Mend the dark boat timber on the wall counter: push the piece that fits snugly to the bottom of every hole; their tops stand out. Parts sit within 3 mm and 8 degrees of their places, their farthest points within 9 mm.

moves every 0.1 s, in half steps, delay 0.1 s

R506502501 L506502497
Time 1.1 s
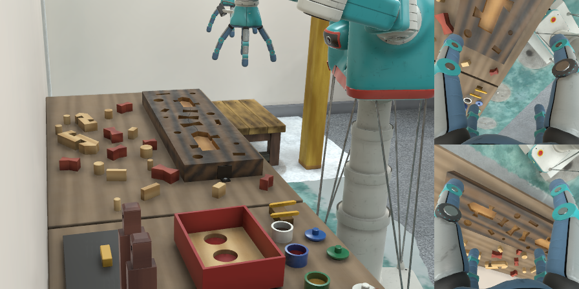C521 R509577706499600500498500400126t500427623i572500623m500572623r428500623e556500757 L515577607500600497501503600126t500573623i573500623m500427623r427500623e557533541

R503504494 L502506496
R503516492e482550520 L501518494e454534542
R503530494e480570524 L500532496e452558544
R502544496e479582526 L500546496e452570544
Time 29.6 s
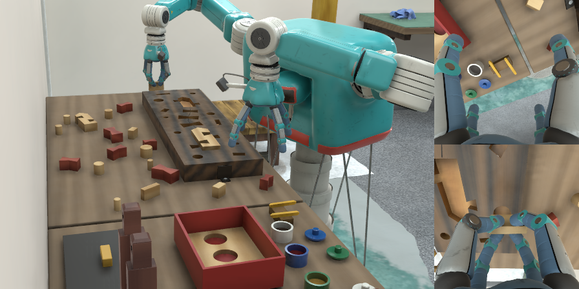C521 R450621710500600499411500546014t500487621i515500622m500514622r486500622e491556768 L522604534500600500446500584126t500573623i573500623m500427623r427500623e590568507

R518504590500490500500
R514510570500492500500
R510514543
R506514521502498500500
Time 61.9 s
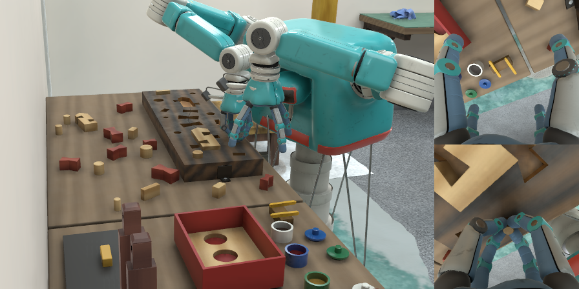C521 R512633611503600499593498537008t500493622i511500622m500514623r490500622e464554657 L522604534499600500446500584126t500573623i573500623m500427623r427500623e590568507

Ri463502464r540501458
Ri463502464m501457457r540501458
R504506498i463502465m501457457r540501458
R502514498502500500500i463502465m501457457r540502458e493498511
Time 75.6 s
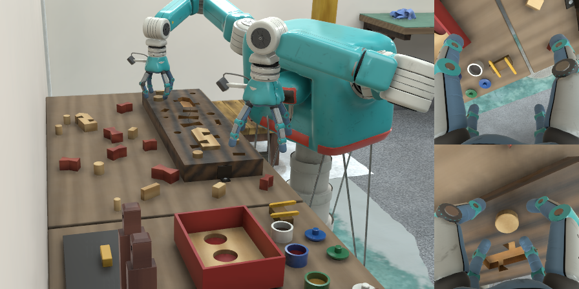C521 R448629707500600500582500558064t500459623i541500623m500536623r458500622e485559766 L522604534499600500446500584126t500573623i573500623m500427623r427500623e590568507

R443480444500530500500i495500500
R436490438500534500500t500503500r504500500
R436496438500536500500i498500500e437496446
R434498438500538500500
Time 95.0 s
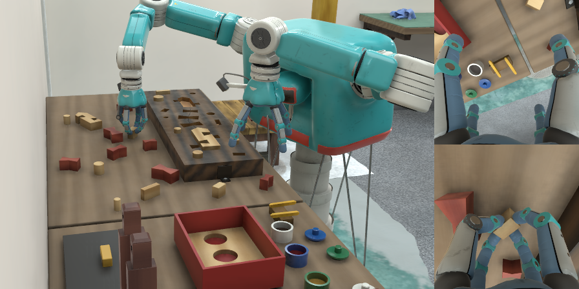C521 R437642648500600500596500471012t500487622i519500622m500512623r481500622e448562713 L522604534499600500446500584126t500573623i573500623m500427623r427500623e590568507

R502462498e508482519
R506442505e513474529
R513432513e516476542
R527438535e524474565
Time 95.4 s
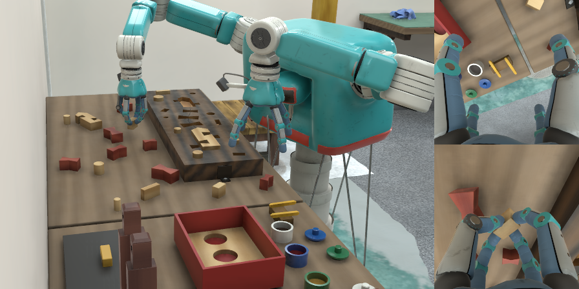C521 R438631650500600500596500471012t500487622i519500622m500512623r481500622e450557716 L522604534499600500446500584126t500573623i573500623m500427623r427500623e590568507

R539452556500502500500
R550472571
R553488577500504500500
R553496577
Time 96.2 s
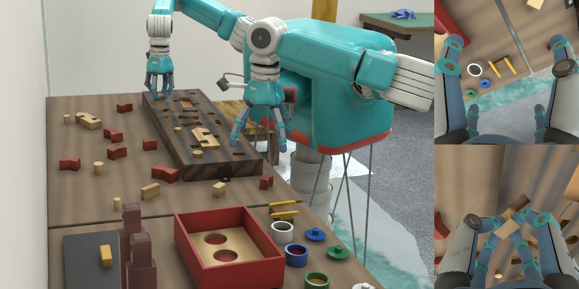C521 R456624679499600500595501468012t500487622i519500622m500512623r481500622e465555746 L522604534499600500446500584126t500573623i573500623m500427623r427500623e590568507

R516500518
R509500507
hold
hold
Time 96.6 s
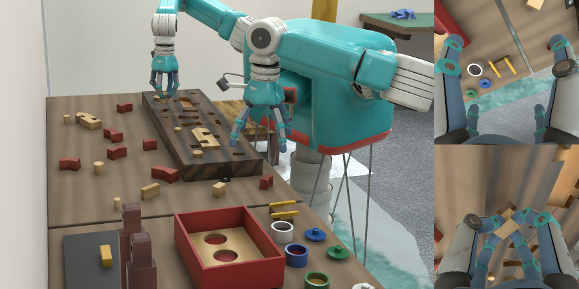C521 R458624681500600500595500468012t500487622i519500622m500512623r481500622e467555749 L522604534499600500446500584126t500573623i573500623m500427623r427500623e590568507

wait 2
R500510498503500492500
R500520498503500484500
R498526498504500478500
R500524498506500480500m500459457r542500464
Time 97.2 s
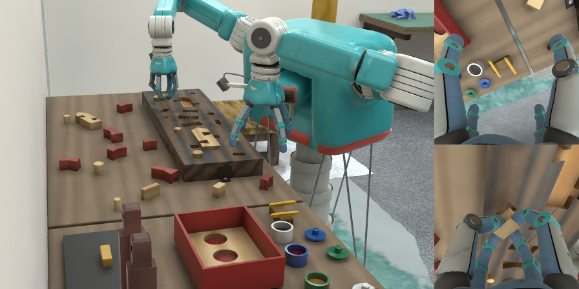C521 R457627681508600502594493468012t500487622i519500622m500512623r481500622e465556747 L522604534499600500446500584126t500573623i573500623m500427623r427500623e590568507

R502522498503500488500
R502516498
R498510498
R496504496
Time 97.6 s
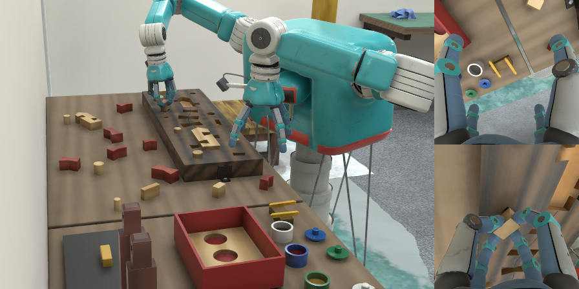C521 R457631681515599503594486468012t500487622i519500622m500512623r481500622e463557745 L522604534499600500446500584126t500573623i573500623m500427623r427500623e590568507

R497502494500502504500
R499502494497500508500
R500504496497500514500
R502506498497500516500
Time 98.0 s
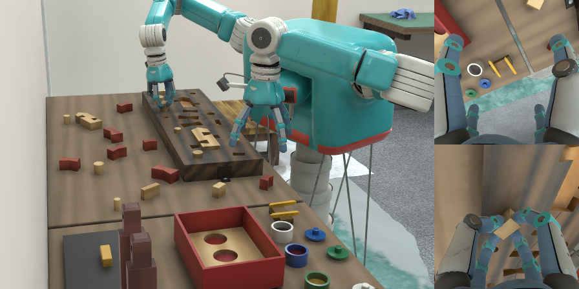C521 R457632681512599503594489467012t500487622i519500622m500512623r481500622e464557746 L522604534499600500446500584126t500573623i573500623m500427623r427500623e590568507

R502508498497500516500
R504510498497500514500
R504512498497500508500
R504512500
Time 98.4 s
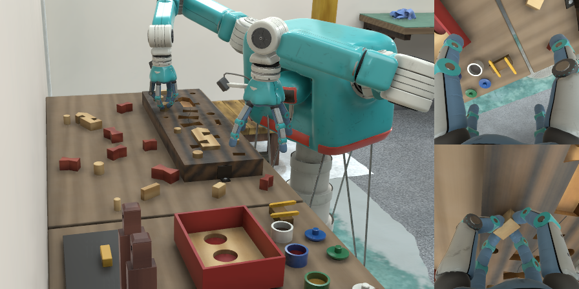C521 R458633681503600500595498467012t500487622i519500622m500512623r481500622e465557747 L522604534499600500446500584126t500573623i573500623m500427623r427500623e590568507

hold
hold
hold
R502512498
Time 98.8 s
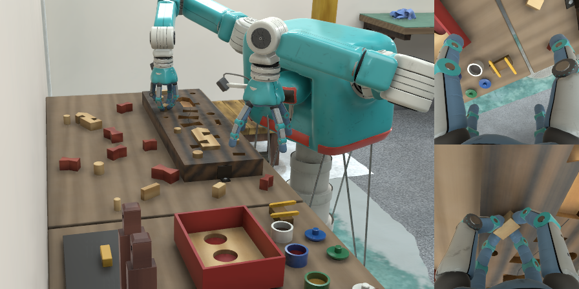C521 R458634681502600500595498467012t500487622i519500622m500512623r481500622e465558748 L522604534499600500446500584126t500573623i573500623m500427623r427500623e590568507

R502520498500500502500
R502520498t500529477r542501465
R500520498m500460460r542500464
hold
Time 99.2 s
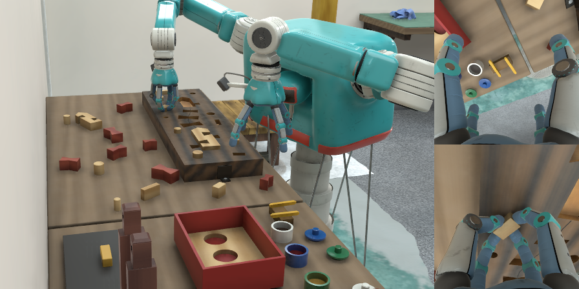C521 R458635681501600499595499468012t500487622i519500622m500512622r481500622e465558747 L522604534499600500446500584126t500573623i573500623m500427623r427500623e590568507

hold
R500510498t500516490i475500486m500475484r526500486
R500502498t500499500i499500500m500499500r501500500
R502500498t500499500i501500500m500501500r499500500
R502502498t500498500i502500500m500502500r498500500
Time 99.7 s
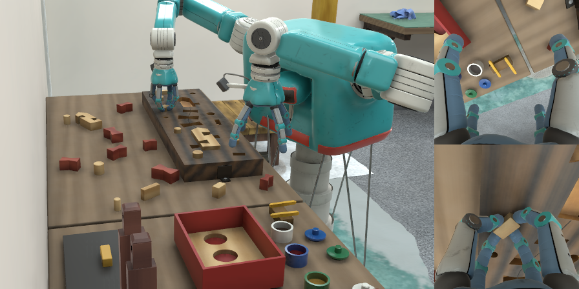C521 R458635681502600500595498467016t500484623i522500623m500514623r479500623e465558748 L522604534499600500446500584126t500573623i573500623m500427623r427500623e590568507

Rt500497499i502500499m500503499r497500499
Rt500491500i507500500m500512500r492500500
Rt500487500i511500500m500517499r488500500
Rt500489501i512500501m500517500r487500501
Rt500491501i511500500m500509500r489500501
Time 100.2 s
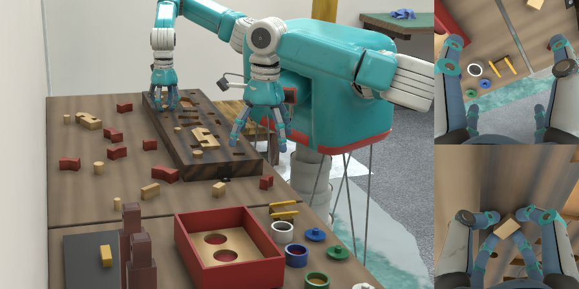C521 R458635681502600500595498467037t500475622i529500622m500525622r472500622e465558747 L522604534499600500446500584126t500573623i573500623m500427623r427500623e590568507

R502494498i504500501m500502501r495500501
R502474498502500502500t500503499i492500498m500492498r506500499
R490460497502502504500t500517494i474500491m500476491r525500491e519486514
R458462494500504504500t500528486i460500479m500463479r539500479
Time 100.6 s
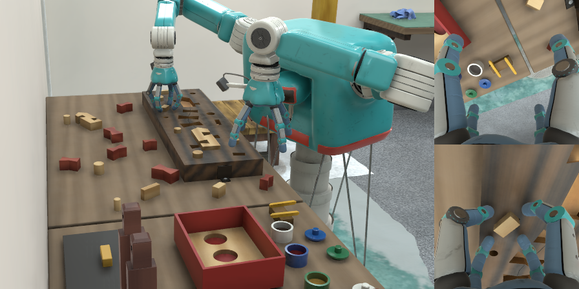C521 R457631681501600500595500467041t500472622i530500622m500527622r470500622e466556748 L522604534499600500446500584126t500573623i573500623m500427623r427500623e590568507

R427472491500508500500t500496502i503500502m500504502r497500502
R404486491500510500500i517500508m500519508
R396494492500510500500t500483508
R394498492500510500500
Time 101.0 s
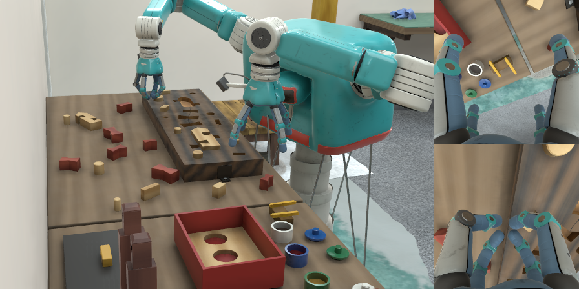C521 R440626680500600500592500462033t500475622i523500621m500522621r477500621e463556744 L522604534499600500446500584126t500573623i573500623m500427623r427500623e590568507

R392500490500510502500
R392502490500512502500t500499500
R392500490500512502500e470510453
R394500492500510502500
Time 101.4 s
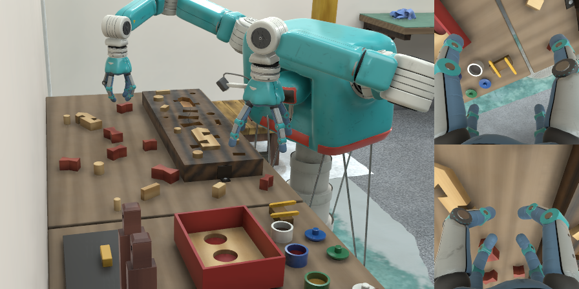C521 R417626678500600500589500454044t500472623i528500623m500528623r472500623e456557734 L522604534499600500446500584126t500573623i573500623m500427623r427500623e590568507

R392498492500510502500
R392500492502512500500
R398502491500512502500
R418506492500508502500
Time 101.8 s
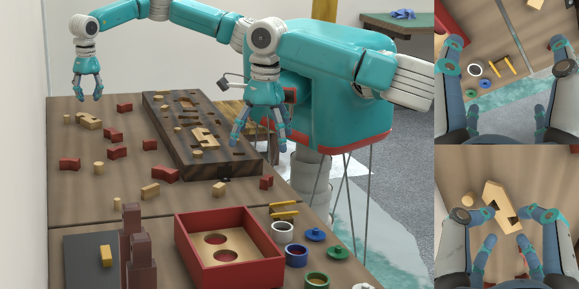C521 R393626676501600500585500448044t500471623i529500623m500529623r472500623e449562718 L522604534499600500446500584126t500573623i573500623m500427623r427500623e590568507

R440510496500506502500
R466514497
R486512499500502502500
hold
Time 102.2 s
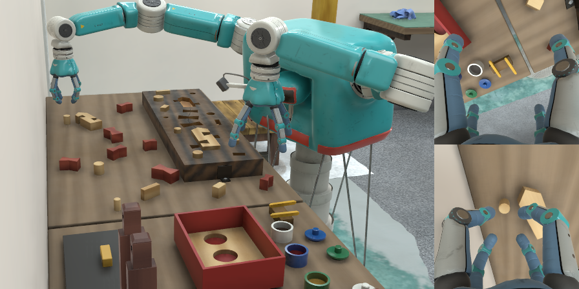C521 R381629675500600500583500445044t500471623i529500623m500529623r472500623e446568708 L522604534499600500446500584126t500573623i573500623m500427623r427500623e590568507

hold
hold
hold
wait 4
R506520501t500505500i495500500m500496500r504500500
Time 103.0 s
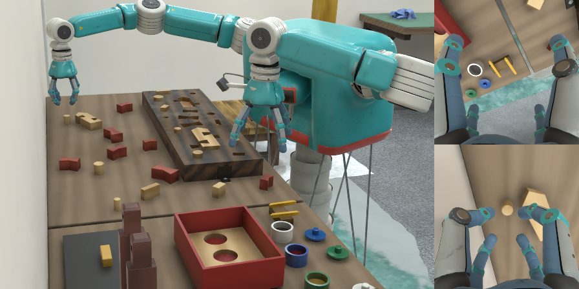C521 R381630676500600500583500444044t500471623i529500623m500529623r472500623e446568708 L522604534499600500446500584126t500573623i573500623m500427623r427500623e590568507

R506542501
R506552501t500505500r504500500
R506548501t500505500i495500500m500496500r504500500
R506534501t500505500i495500500m500496500r504500500
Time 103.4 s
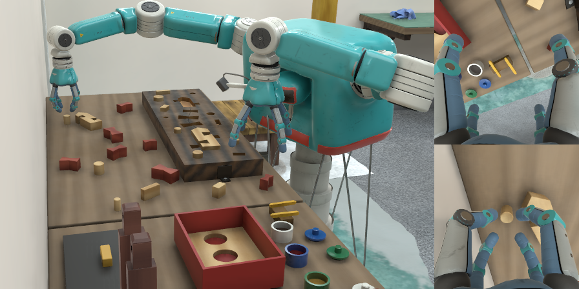C521 R381638676500600500583500444035t500477623i524500623m500525623r475500623e445572708 L522604534499600500446500584126t500573623i573500623m500427623r427500623e590568507

R504520500t500505500i495500500r504500500
R504508498t500505500i495500500m500496500r504500500
Rt500505500i495500500m500496500r504500500
Rt500505500i495500500m500496500r504500500
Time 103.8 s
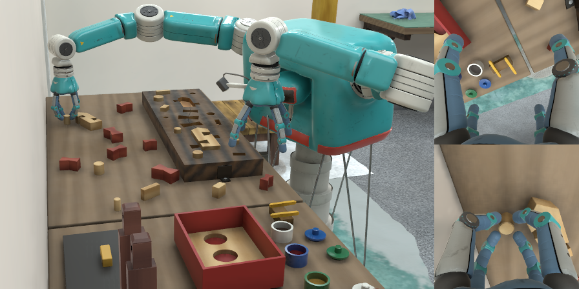C521 R381642676500600500583500444024t500483623i518500623m500521623r480500623e445574708 L522604534499600500446500584126t500573623i573500623m500427623r427500623e590568507

Rt500505500i495500500m500496500r504500500
Rt500505500i495500500m500496500r504500500
Rt500500499i497500500m500501500r504500500
Rt500502499i497500499m500498500r501500500
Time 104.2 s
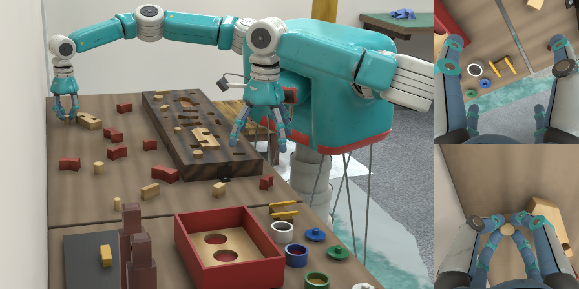C521 R381642676500600500583500444018t500487624i514500624m500519623r484500623e445573708 L522604534499600500446500584126t500573623i573500623m500427623r427500623e590568507

Rt500515491i480500487m500480489r519500489
R504496500t500526483i466500473m500465475r533500475
R504482500t500528479i463500467m500462468r537500468
R504462500t500526480i465500469
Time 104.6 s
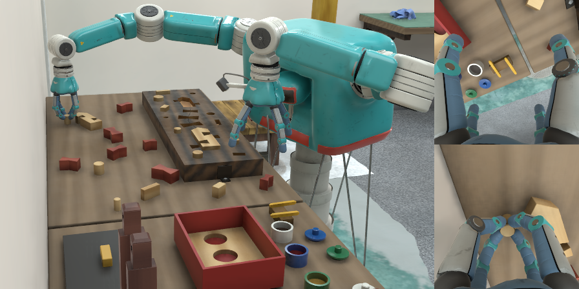C521 R381641676500600500583500444013t500490622i511500622m500517622r485500622e445573708 L522604534500600500446500584126t500573623i573500623m500427623r427500623e590568507

R506442499
R510428501
R524424506i466500470
R539428514
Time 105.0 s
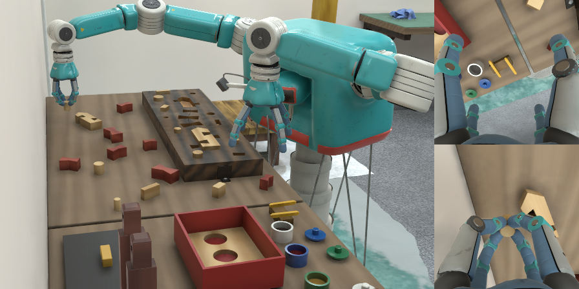C521 R383627677500600500583500444013t500490622i511500622m500517622r485500622e447566712 L522604534500600500446500584126t500573623i573500623m500427623r427500623e590568507

R548454519e519464556
R550484519
R541500514
R527500511
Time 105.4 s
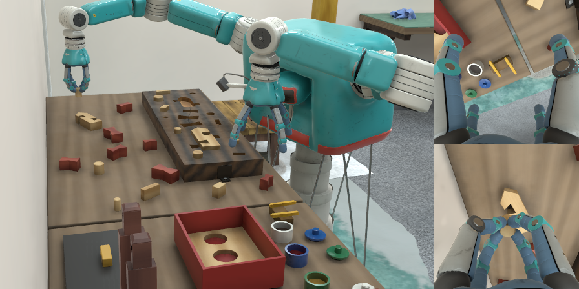C521 R393621681500600500583500444013t500490622i511500622m500517622r485500622e451559722 L522604534500600500446500584126t500573623i573500623m500427623r427500623e590568507

R516500503
hold
hold
hold
hold
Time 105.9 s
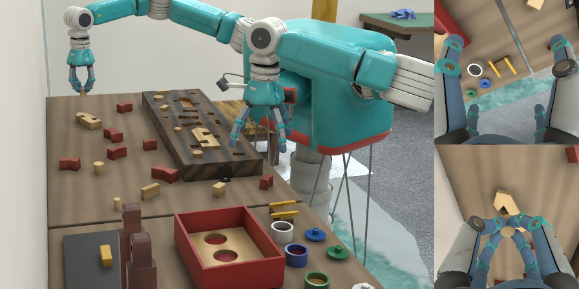C521 R394621681500600500583500444013t500490622i511500622m500517622r485500622e452559724 L522604534499600500446500584126t500573623i573500623m500427623r427500623e590568507

B500500499
B496500489
Rt500525481i466501471m499462469r536501469 B490500472
R506496505500502500500i466501470m499462468r536501468 B485500456
R506496505i466501470m499462468r536501468 L504498502 B482499449
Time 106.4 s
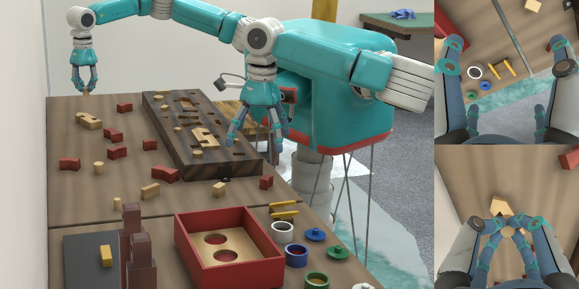C521 R398621691500600500580500440013t500490622i511500622m500517622r485500622e460558733 L519604538500600500450500587126t500573623i573500623m500427623r427500623e585568507

Ri466501470m499462468r536501468 B484497451
Ri466501471m499462468r536501469 B489495461
Rt500521486i471502478m499467475r532502476
Ri471502478m499467475r532502476
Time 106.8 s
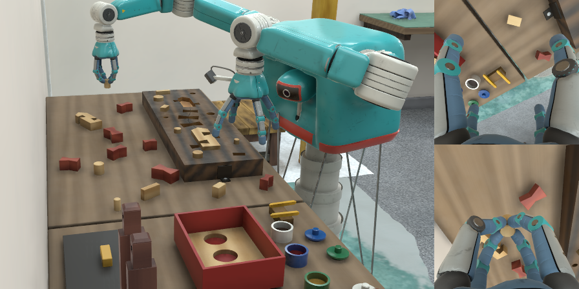C521 R409621711500600500573500432013t500490622i511500622m500517622r485500622e473559745 L513604546499600500459500591126t500573623i573500623m500427623r427500623e575568508

R503498494i471502478m499467475r532502476 L504502496
R504498496i471502478m498467475r532502475
Ri471502478m498467475r532502475
Ri471502478m498467475r532502475
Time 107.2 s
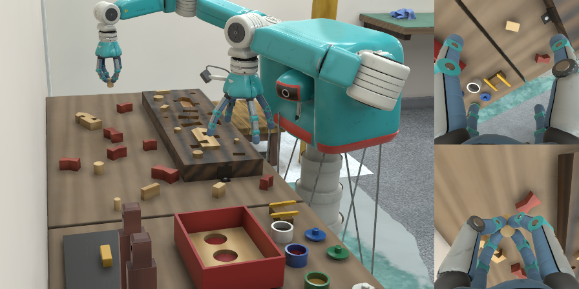C521 R410621712500600500572500431014t500490622i511500622m500517622r485500622e474559745 L512604547499600500461500592126t500573623i573500623m500427623r427500623e574568508

Ri471502478m498467475r532502475
Ri471502478m498467475r532502475
Ri471502478m498467475r532502475
Ri471502478m498467475r532502475 L502502498
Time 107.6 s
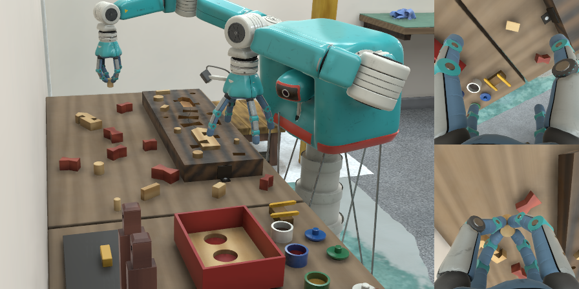C521 R409621712500600500572500431014t500490622i511500622m500517622r485500622e473559745 L512604546499600500461500592126t500573623i573500623m500427623r427500623e574568508

R510500501i471502478m498467475r532502475 B500500500
R528498507i471502478m498467475r532502475
R547498512t499521486i471502478m498467475r532502475 L504500498
R571498519t499521486i471502479m498466475r532502476
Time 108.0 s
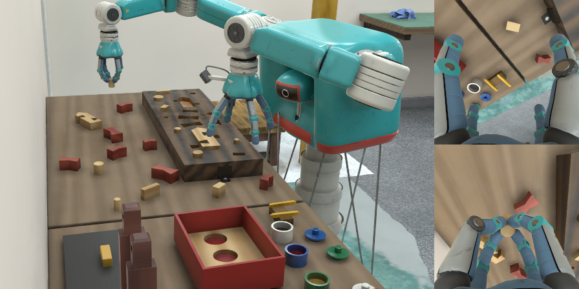C521 R412621713500600500572500431014t500490622i511500622m500517622r485500622e476558749 L511604546500600500461500592126t500573623i573500623m500427623r427500623e574568508

R588498524t499521486i471502479m498466475r532502475 L504500498
R600500527t499521486i471503479m498466475r532502475
R604500530t499523484i468502475m498464471r535502472
R606498530t499522485i470503477m498465473r533502474
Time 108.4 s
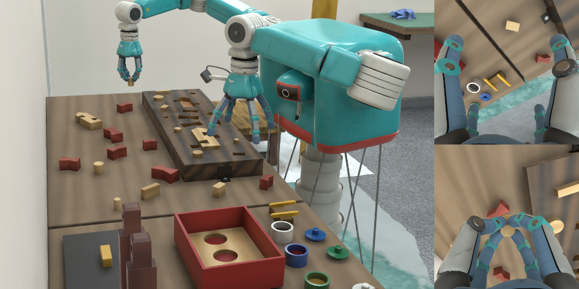C521 R431621719500600500572500431014t500490622i512500622m500517622r485500622e489556765 L512604546500600500461500592126t500573623i573500623m500427623r427500623e574568508

R608498528t499523483i468502474m498464470r535502471
R608500528t499521485i470503477m498465473r533502473
R606500528t499521485i470503477m498465473r533502473
R606500528t499521485i470503477m498465473r533502473
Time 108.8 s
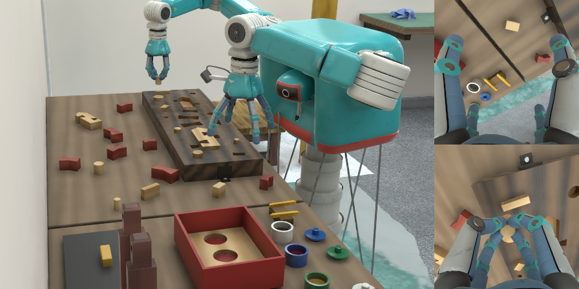C521 R454621726499600500572501431013t500490622i511500622m500517622r485500622e507558777 L512604546500600500461500592126t500573623i573500623m500427623r427500623e574568508

R600502527t499523484i468503475m498464471r535502471e596524545
R584506522t499521485i470503477m498465472r533503473
R563510514t499523484i468503475m498464470r535502471
R539514508t499520486i471503479m498466474r532503474
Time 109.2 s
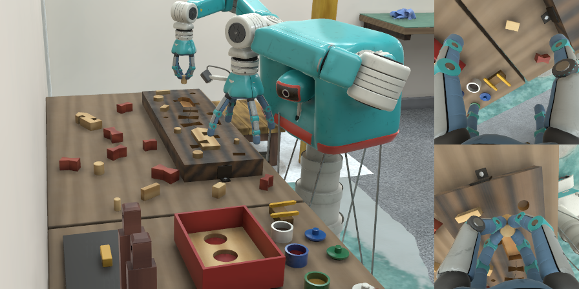C521 R473622732499600500572500431013t500490622i511500622m500517622r485500622e523562784 L512604547500600500461500592126t500573623i573500623m500427623r427500623e574568508

R520512502t499520486i471503479m498466474r532503474
R508508501t499520486i471503479m498466474r533503474
R502502498t499520486i471503479m498466474r533503474
Rt499520487i471503479m498466474r533503475
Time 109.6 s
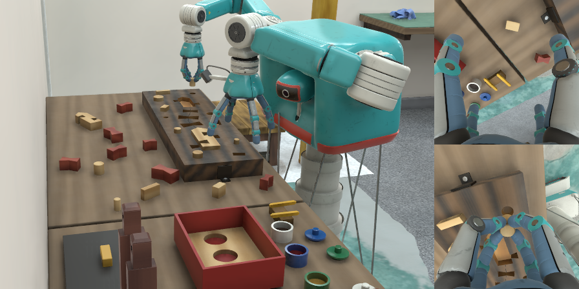C521 R477624733500600500572500431014t500490622i512500622m500517622r485500622e525563785 L512604547499600500461500592126t500573623i573500623m500427623r427500623e574568508

Rt499520487i471503479m498466474r533503474
Rt499520486i471503479m498466473r533503474
Rt499520486i471503479m498466473r533503474
R500500496t499520486i471503479m498466473r533503474
Rt499520486i471503479m498466473r533503474
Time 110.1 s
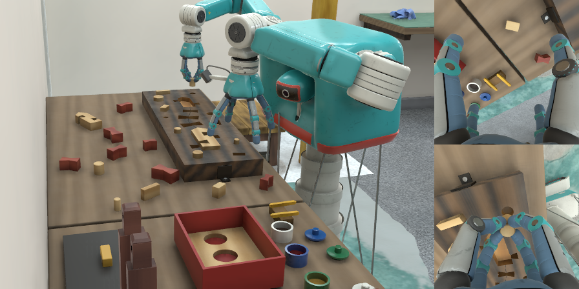C521 R477624733500600500572500431014t500490622i512500622m500517622r485500622e525562785 L512604547499600500461500592126t500573623i573500623m500427623r427500623e574568508

Rt499520486i472503479m498466473r533503474
Rt499520487i472503479m498466473r533503474
Rt499520487i472503479m498466473r533503474
R500500498t499520486i472503479m498466473r533503473
R502512496498500502500t499520486i472503479m498466473r533503473
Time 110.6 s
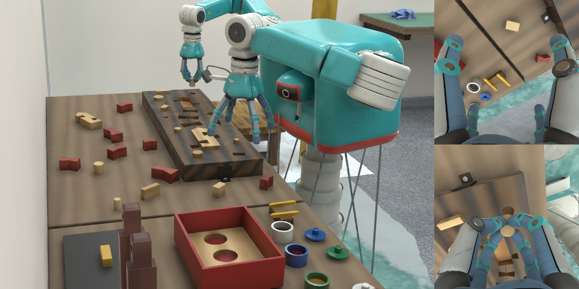C521 R476624733500600500572500431014t500490622i512500622m500517622r485500622e525562785 L512604546499600500461500592126t500573623i573500623m500427623r427500623e574568508

R504530496t499520486i472503479m497466473r533503473
R506534499498500500500t499520487i472503480m497466473r533503474
R504524498t499520487i472503480m497466473r533503474
R502516496t499520487i472503480m497466473r533503474
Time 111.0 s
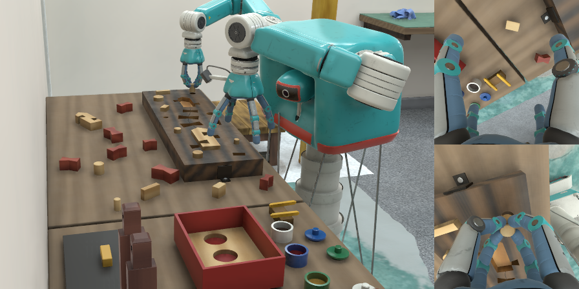C521 R477630733500600499572499431014t500490622i512500622m500517622r485500622e525562785 L512604547499600500461500592126t500573623i573500623m500427623r427500623e574568508

R500512496t499520487i472503480m497465473r533503474
R502512498t499520487i472503480m497465473r533503474
R502516498t499522484i469503476m498463469r535503469
R502516496t499525481i466503471m498461464r538503464
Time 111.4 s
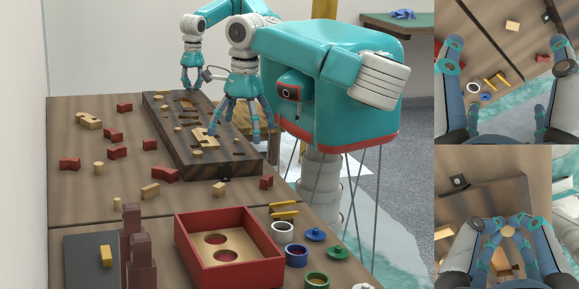C521 R477633733499600499572499431013t500490622i512500622m500517622r485500622e524562784 L512604546499600500461500592126t500573623i573500623m500427623r427500623e574568508

Rt499527478i463503466m498458459r540502460
Rt499527478i463503465m498458458r540502459
Rt499527478i463503466m498459460r540502459
Rt499527479i463503466m498459461r540502460
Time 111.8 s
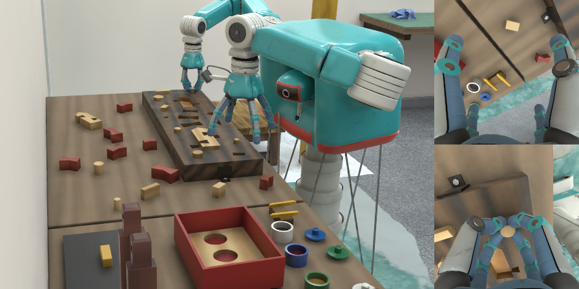C521 R477633733499600499572500431013t500490622i511500622m500517622r486500621e524562784 L512604546499600500461500592126t500573623i573500623m500427623r427500623e574568508

R500512496t499527479i463503466m498459461r540502461
R500522496t499527479i463503467m498459461r540502461
R500524498t499527479i463503467m498459461r540502460
R500520498t499527479i463503467m498459461r540502460
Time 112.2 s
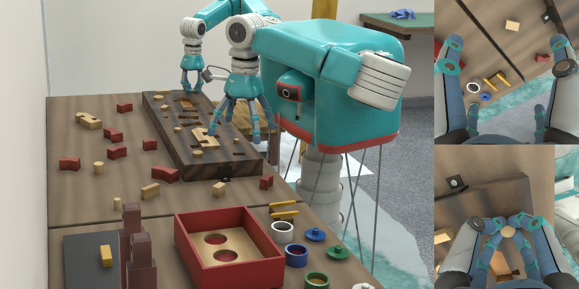C521 R477635733499600499572500431013t500490622i511500622m500517622r486500621e523562784 L512604546499600500461500592126t500573623i573500623m500427623r427500623e574568508

Rt500529475i461500461m500460464r539500464
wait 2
R500510498t500520486i471500478m500470480r529500480
R500502498t500505498i492500497m500491497r508500497
R500500498t500499500i501500500m500501500r499500500
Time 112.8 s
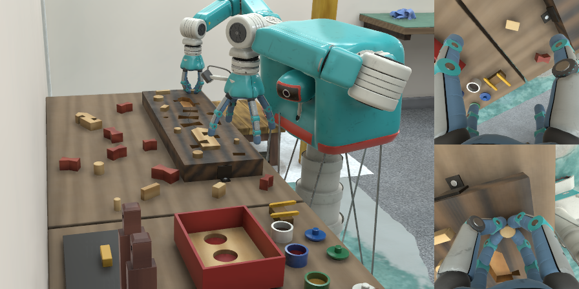C521 R477635733499600498572499431013t500490622i511500622m500517622r485500622e524562784 L512604546499600500461500592126t500573623i573500623m500427623r427500623e574568508

Rt500498500i502500500m500501500r499500500
Rt500497499i503500499m500502499r498500499
Rt500493500i506500500m500504500r496500500
Rt500490500i509500500m500507500r492500500
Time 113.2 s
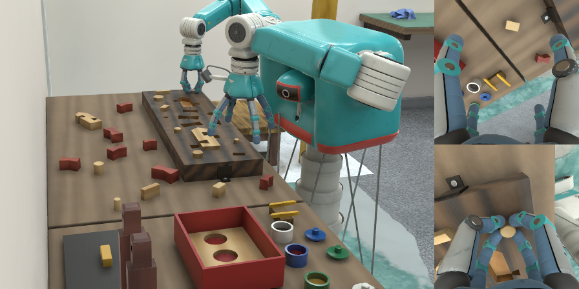C521 R477635733500600499572499431020t500487622i514500622m500520622r482500622e524562784 L512604547499600500461500592126t500573623i573500623m500427623r427500623e574568508

Rt500492501i507500501m500508501r493500501
R502500496t500492501i506500501m500507501r496500501
R505500494t500486501i512500501m500514501r490500501
R505498490t500476500i523500500m500524499r481500500
